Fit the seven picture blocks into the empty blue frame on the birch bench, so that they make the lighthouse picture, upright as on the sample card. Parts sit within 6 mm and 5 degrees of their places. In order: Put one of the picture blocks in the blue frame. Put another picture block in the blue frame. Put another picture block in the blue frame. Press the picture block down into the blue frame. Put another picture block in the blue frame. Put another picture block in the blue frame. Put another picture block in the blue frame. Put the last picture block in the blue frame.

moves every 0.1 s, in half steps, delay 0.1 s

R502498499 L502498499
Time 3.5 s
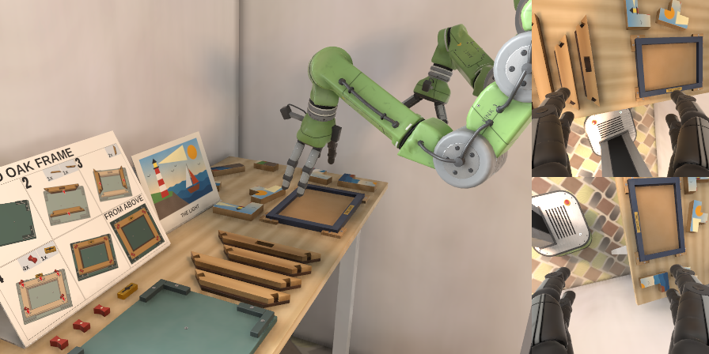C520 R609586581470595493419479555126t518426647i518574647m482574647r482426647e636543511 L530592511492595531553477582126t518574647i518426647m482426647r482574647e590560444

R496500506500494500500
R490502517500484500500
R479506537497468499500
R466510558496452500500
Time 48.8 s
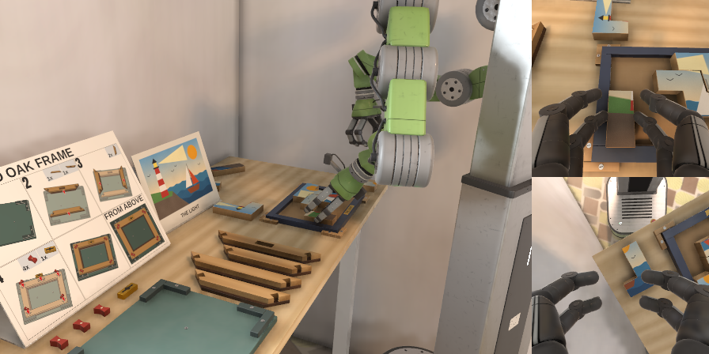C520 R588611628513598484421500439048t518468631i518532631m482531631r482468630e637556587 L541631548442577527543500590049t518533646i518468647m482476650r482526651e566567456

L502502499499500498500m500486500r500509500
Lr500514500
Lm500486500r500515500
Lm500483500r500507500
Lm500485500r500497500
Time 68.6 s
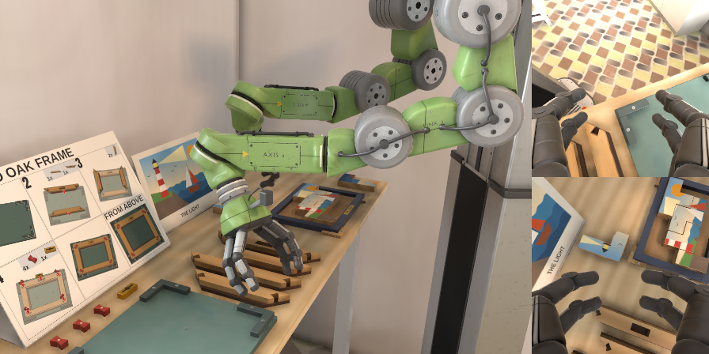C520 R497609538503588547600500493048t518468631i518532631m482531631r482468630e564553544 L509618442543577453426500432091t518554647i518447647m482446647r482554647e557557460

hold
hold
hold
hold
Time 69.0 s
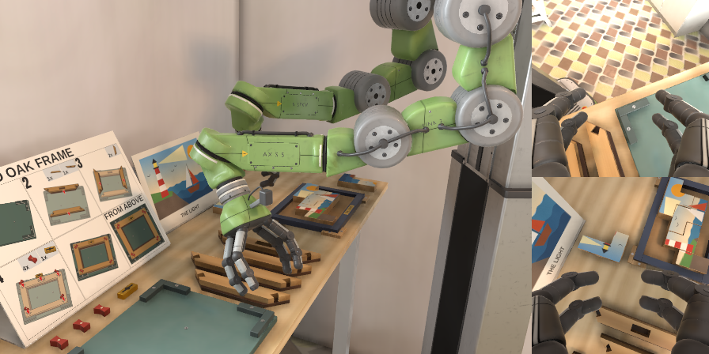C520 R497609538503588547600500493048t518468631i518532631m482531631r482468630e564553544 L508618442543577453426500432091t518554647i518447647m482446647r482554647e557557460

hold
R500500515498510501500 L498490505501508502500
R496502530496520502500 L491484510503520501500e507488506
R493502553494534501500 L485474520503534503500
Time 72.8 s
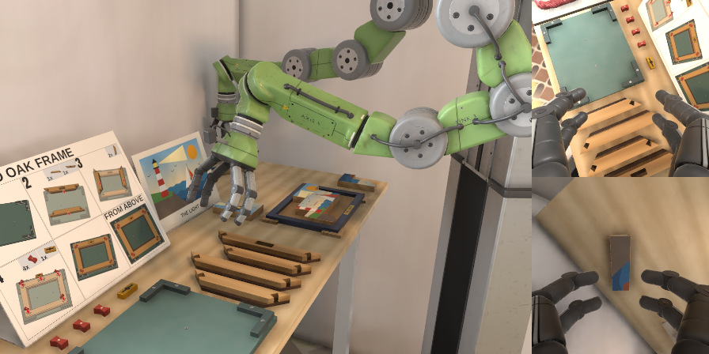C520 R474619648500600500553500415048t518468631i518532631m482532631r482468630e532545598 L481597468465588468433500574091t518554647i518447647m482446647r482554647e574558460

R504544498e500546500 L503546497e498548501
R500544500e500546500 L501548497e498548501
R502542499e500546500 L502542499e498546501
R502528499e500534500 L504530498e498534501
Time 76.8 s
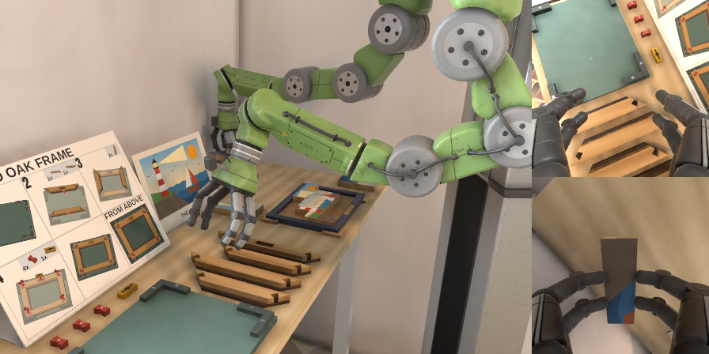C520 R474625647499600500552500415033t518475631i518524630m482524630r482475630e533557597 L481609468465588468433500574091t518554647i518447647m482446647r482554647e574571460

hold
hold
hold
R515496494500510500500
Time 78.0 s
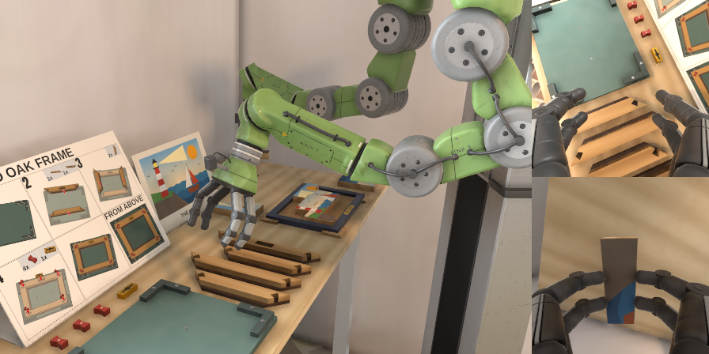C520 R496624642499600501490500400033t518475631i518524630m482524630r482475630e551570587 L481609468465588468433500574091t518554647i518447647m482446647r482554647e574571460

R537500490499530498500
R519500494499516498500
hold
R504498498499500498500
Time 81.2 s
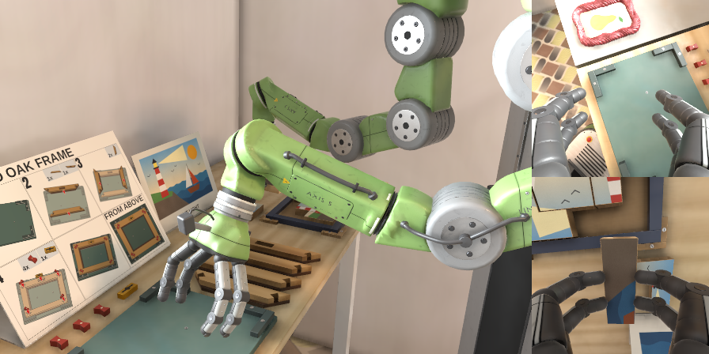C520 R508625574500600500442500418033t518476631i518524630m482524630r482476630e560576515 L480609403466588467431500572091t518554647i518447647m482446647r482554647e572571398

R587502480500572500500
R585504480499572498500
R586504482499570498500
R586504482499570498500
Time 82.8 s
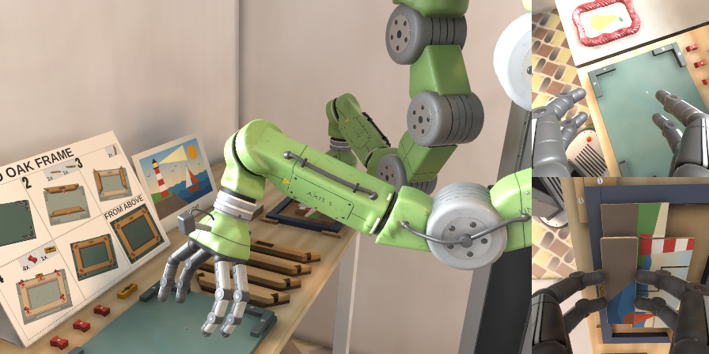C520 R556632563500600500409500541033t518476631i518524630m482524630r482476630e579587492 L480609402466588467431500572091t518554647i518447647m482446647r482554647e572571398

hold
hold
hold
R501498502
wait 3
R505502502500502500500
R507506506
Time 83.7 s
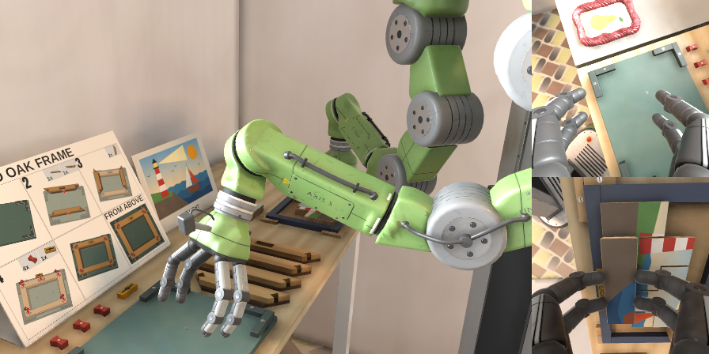C520 R556632563500600500409500541033t518476631i518524630m482524630r482476630e579587492 L480609402466588467431500572091t518554647i518447647m482446647r482554647e572571398

R506510504498500501500
R502514499
R501516497500500500500
R500514496
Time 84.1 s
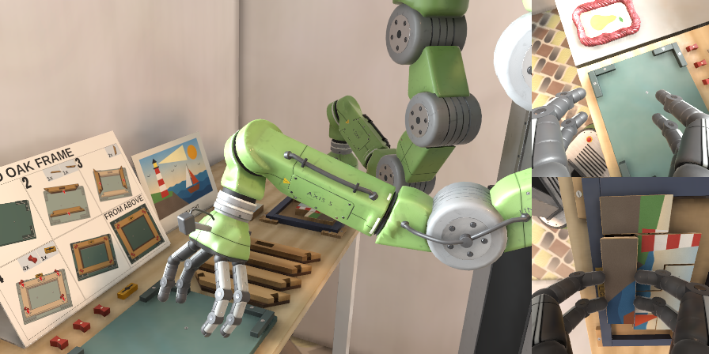C520 R556635564500600499409500542033t518476631i518524630m482524630r482476630e579588493 L480609402466588467431500572091t518554647i518447647m482446647r482554647e572571398

R500510496
R501504497
hold
R502500499
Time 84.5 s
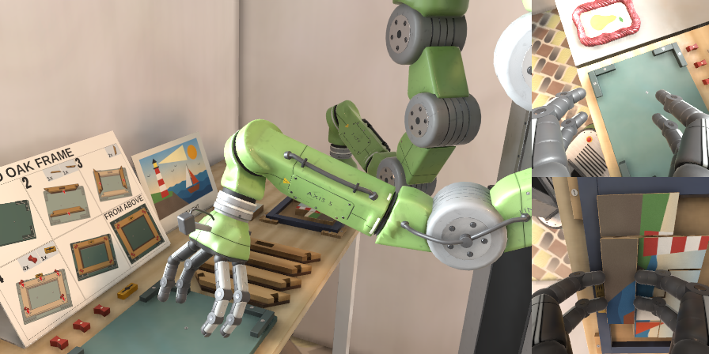C520 R556637564500600500409500542033t518476631i518524630m482524630r482476630e579589492 L480609402466588467431500572091t518554647i518447647m482446647r482554647e572571398

hold
hold
Rt500515491i500477488m500477489r500524486
Rt500505497i500491497m500491497r500509496
Rt500499500i500500501m500500501r500500501
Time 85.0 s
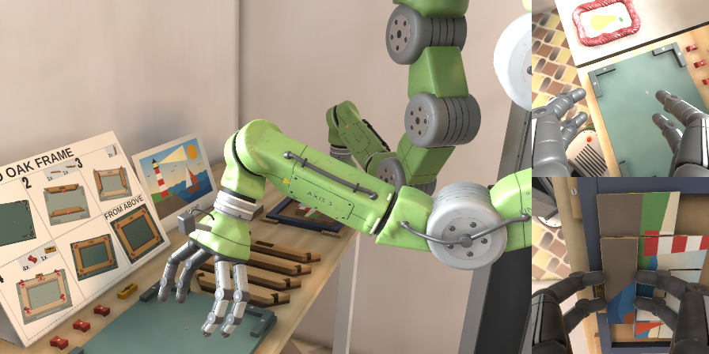C520 R556637564500600500409500542033t518476631i518524630m482524630r482476630e579589492 L480609402466588467431500572091t518554647i518447647m482446647r482554647e572571398

Rt500498500i500501500m500501500r500499500
Rt500498500i500502500m500502500r500498500
Rt500498500i500503500m500503500r500498500
Rt500495500i500506500m500506500r500494500
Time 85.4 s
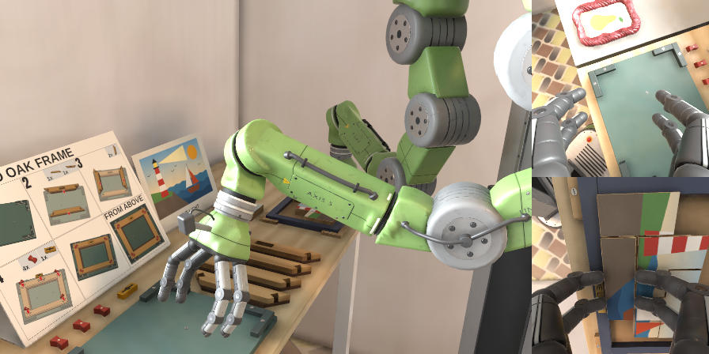C520 R556637564500600500409500542035t518474631i518525631m482525631r482475631e579589492 L480609402466588467431500572091t518554647i518447647m482446647r482554647e572571398

Rr500495500
hold
Rm500502500
hold
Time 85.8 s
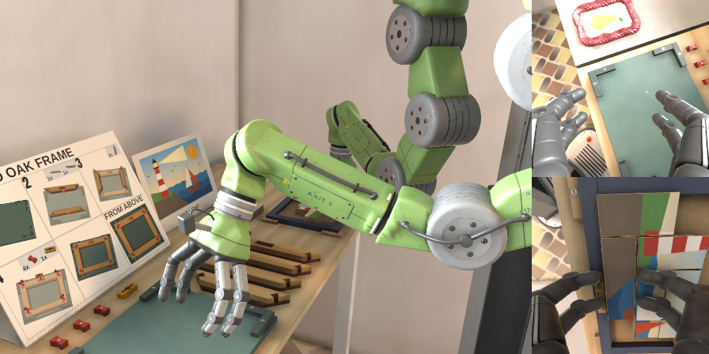C520 R556637564500600500409500542046t518469631i518531631m482531631r482469631e579589492 L480609402466588467431500572091t518554647i518447647m482446647r482554647e572571398

R502498499
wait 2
R502498499
hold
R502496499
R502494499
R502494499
hold
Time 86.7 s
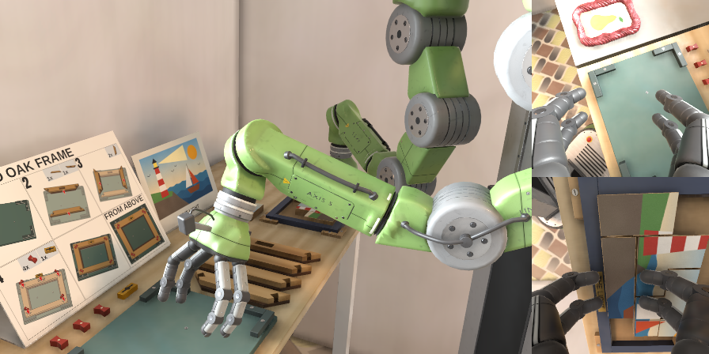C520 R556636564500600500409500542046t518469631i518531631m482531631r482469631e579588492 L480609402466588467431500572091t518554647i518447647m482446647r482554647e572571398

hold
hold
R502488499t500499500i500501500m500501500r500499500
R503476501500502500500
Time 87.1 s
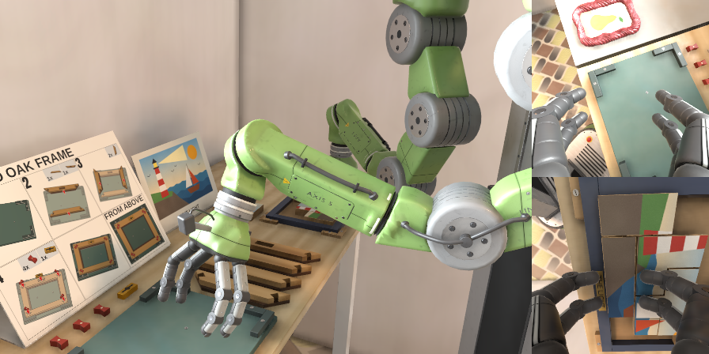C520 R556636564500600500409500542046t518469631i518531631m482531631r482469631e579588492 L480609402466588467431500572091t518554647i518447647m482446647r482554647e572571398

R508464514500514500500
R517458530500526500500i500501500m500501500
R528460553500546500500
R536468574500562500500
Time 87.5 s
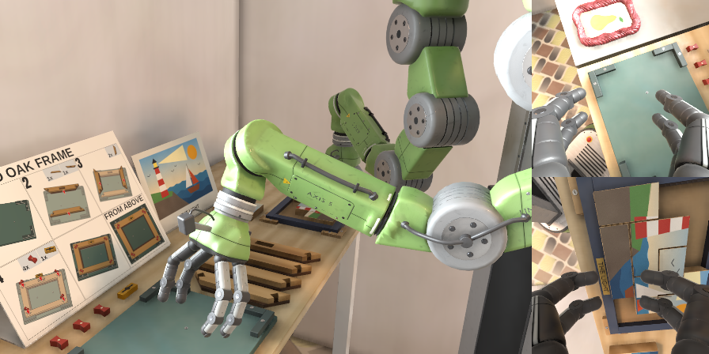C520 R558628568500600500416500554048t518468631i518532631m482532631r482468631e578586496 L480609402466588467431500572091t518554647i518447647m482446647r482554647e572571398

R545480588500572500500e493488579
R546488591500576500500e497488578
R546494591502578499500
R547498593502578499500
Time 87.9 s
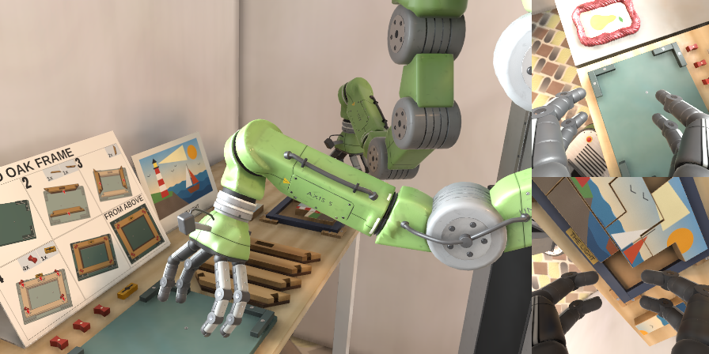C520 R568625589500600499461501592048t518468631i518532631m482532631r482468631e577583516 L480609403466588467431500572091t518554647i518447647m482446647r482554647e572571398

R547502593502578499500
R546508591503578501500
R544518586504574500500
R540526576504564498500
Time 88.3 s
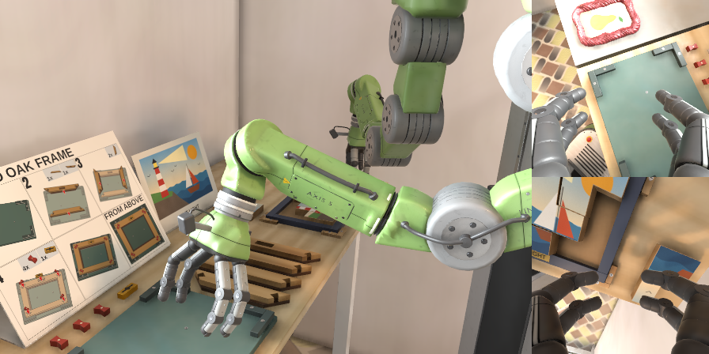C520 R577626606499600499510501600048t518468631i518532631m482532631r482468631e578582530 L480609403466588467431500572091t518554647i518447647m482446647r482554647e572571398

R530526554504548498500
R518520536504532500500
R509512516504516500500
hold
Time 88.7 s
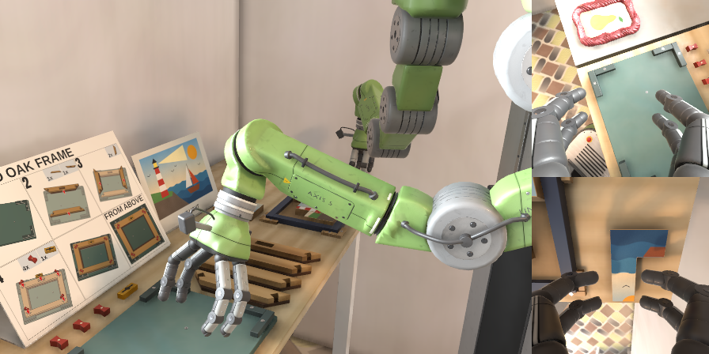C520 R582631617500600500540500592048t518468631i518532631m482532631r482468631e581580541 L480609403466588467431500572091t518554647i518447647m482446647r482554647e572571398

hold
hold
hold
hold
R499500498
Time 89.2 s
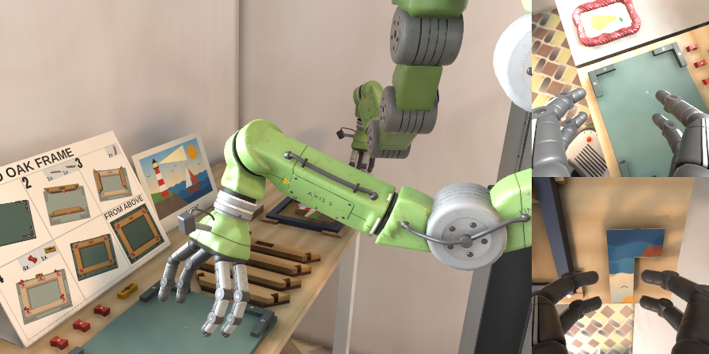C520 R582631617500600501541499591048t518468631i518532631m482532631r482468631e581580541 L480609402466588467431500572091t518554647i518447647m482446647r482554647e572571398

hold
hold
hold
R502520499498500501500
R503538501
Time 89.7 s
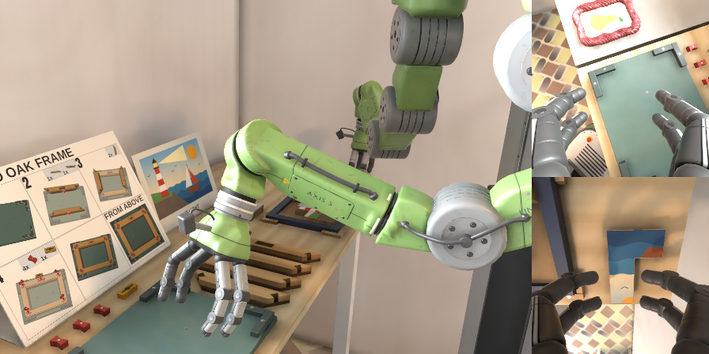C520 R582632617500600501541499591048t518468631i518532631m482532631r482468631e581581541 L480609402466588467431500572091t518554647i518447647m482446647r482554647e572571398

R503540501
R502528499500502500500
R501514497
hold
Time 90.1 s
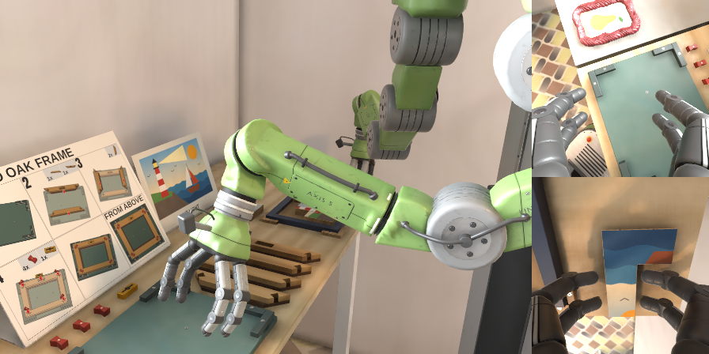C520 R582639618500600499541501591048t518468631i518532631m482532631r482468631e581581541 L480609403466588467431500572091t518554647i518447647m482446647r482554647e572571398

hold
hold
hold
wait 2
R502496499
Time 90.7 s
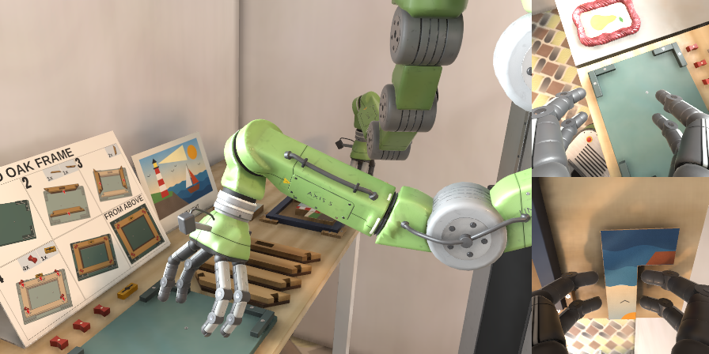C520 R582640618500600500541500591048t518468631i518532631m482532631r482468631e581581541 L480609403466588467431500572091t518554647i518447647m482446647r482554647e572571398

hold
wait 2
Rt500505500i500494500m500494500r500505500
Rt500511500i500489500m500489500r500511500
Rt500511500i500488500m500488500r500512500
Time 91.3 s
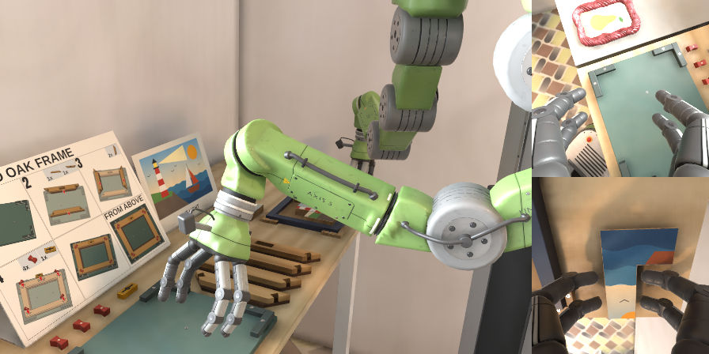C520 R582640618500600500541500591044t518470631i518530631m482530631r482470631e581581541 L480609403466588467431500572091t518554647i518447647m482446647r482554647e572571398

Rt500505500i500495500m500495500r500505500
Rt500501498i500494497m500494497r500506497
Rt500505496i500488494m500489494r500511494
Rt500502497i500493496m500493496r500506496
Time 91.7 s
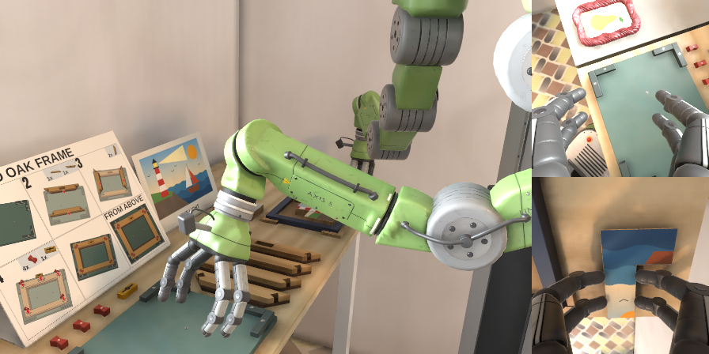C520 R582639618500600500541500591034t518475631i518525632m482525631r482475632e581581541 L480609402466588467431500572091t518554647i518447647m482446647r482554647e572571398

Rt500502499i500496499m500496499r500504498
Rr500505498
Rr500506498
Ri500496498
R501494497m500495498
R501484497
R502464499t500503499i500495498r500506498
R502442499i500494498m500494498r500507498
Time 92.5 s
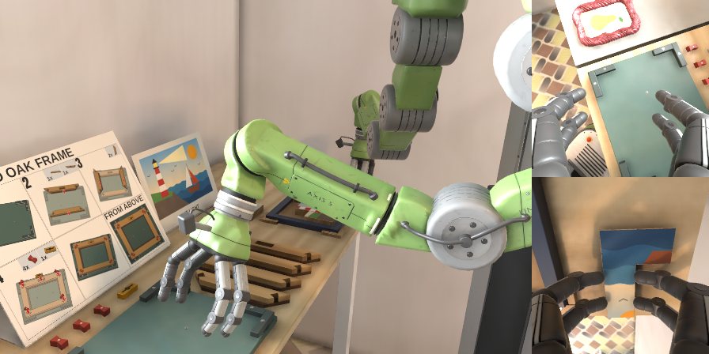C520 R582637618500600500541500591033t518475630i518524630m482524630r482475630e581581541 L480609403466588467431500572091t518554647i518447647m482446647r482554647e572571398

R501440497t500504498i500493497m500493497r500508497
R501452497t500505498i500492497m500492497r500509497
R501470497m500491497r500510496
R502486499t500506497i500491496m500490496
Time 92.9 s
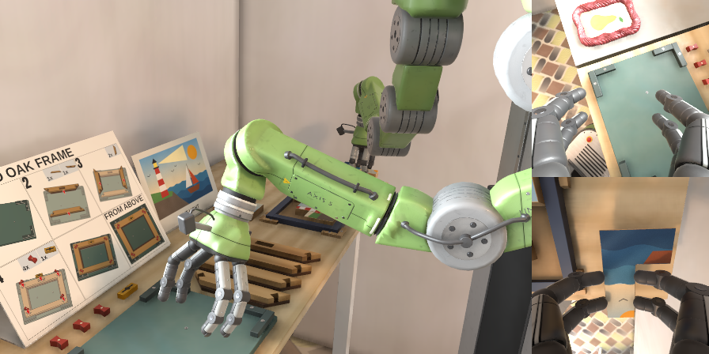C520 R582627618500600500541500591033t518475630i518524630m482524630r482475630e581579542 L480609402466588467431500572091t518554647i518447647m482446647r482554647e572571398

Ri500490495r500512495
Rt500507497i500489495m500489495
Ri500488495m500488495r500513495
R501496497500494500500t500508496i500487494m500487494r500514494
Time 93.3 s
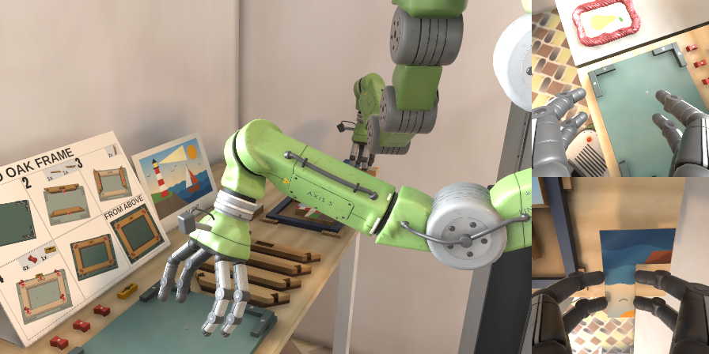C520 R582626618500600499541501591033t518475630i518524630m482524630r482476630e581578542 L480609403466588467431500572091t518554647i518447647m482446647r482554647e572571398

R498496494500486500500i500486494m500486493r500515493
R492498491500472500500
R488498488500456500500t500510496i500485493m500484493r500516493
R484498483500442500500t500510495i500484492m500484492r500517492
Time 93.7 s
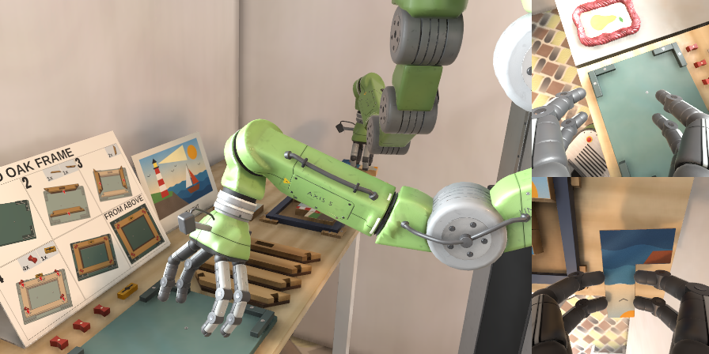C520 R581626617500600499527501596033t518475630i518524630m482524630r482476630e580579541 L480609403466588467431500572091t518554647i518447647m482446647r482554647e572571398

R481498482500432500500t500511495i500483492m500483491r500518491
R480498480500428500500
R480498480501426502500t500512494i500481491m500481490r500520490
R480498480501426502500
